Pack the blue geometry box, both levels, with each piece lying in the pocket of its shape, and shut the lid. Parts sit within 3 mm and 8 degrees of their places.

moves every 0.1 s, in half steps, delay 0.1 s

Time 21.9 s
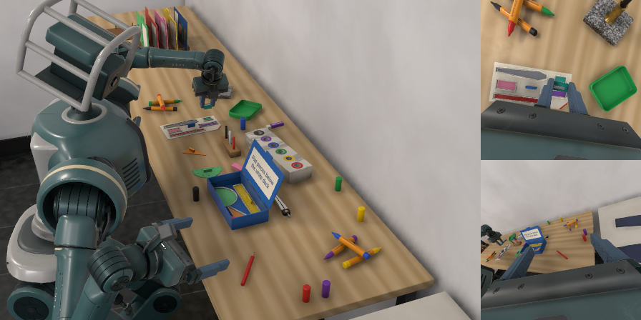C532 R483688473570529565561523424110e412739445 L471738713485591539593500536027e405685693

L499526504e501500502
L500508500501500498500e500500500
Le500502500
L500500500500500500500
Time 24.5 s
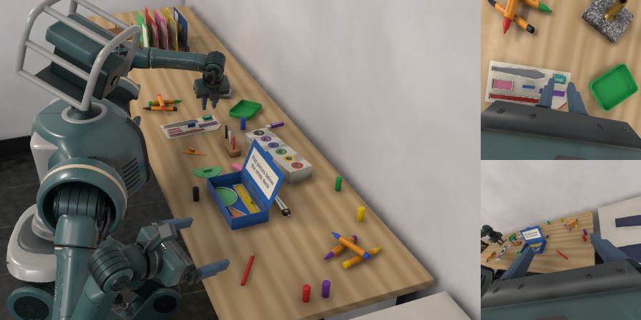C532 R483688473570529565561523424110e412739445 L474736710488591541596500528025e406685693

L546452396498566499500
L551462385498570499500
L549464383498572499500
L548468380498572501500
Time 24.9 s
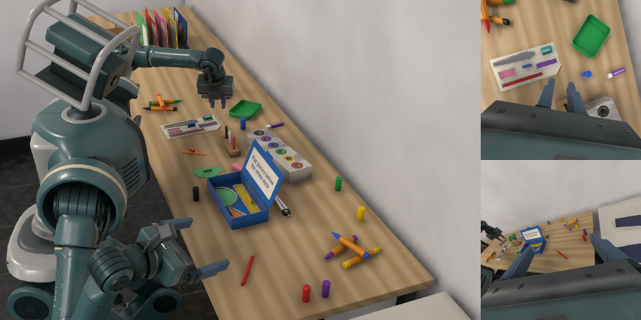C532 R483688473570529565561523424110e412739445 L483725687508591541598500480025e409685693

L543474381498572501500
L542480379500572500500
Re502500501 L538484380498570499500e560490494
L532490378498570501500
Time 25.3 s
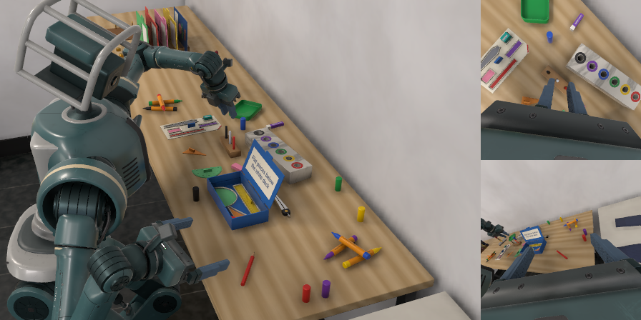C532 R483688473570529565561523424110e412739445 L493720660528591531573501431025e421684693

L530494378498570501500
L526498376498570501500
L525500374498572501500
L525500374500572500500e579492470
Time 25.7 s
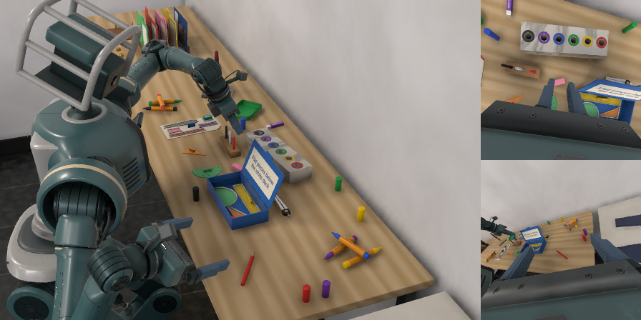C532 R483688473570529565561523424110e412739445 L499718633538592512527501404025e436682690

L522500375500572500500e579490464
L520500375498570501500e578494459
L520502377498570501500e579496449
L518506376499570502500
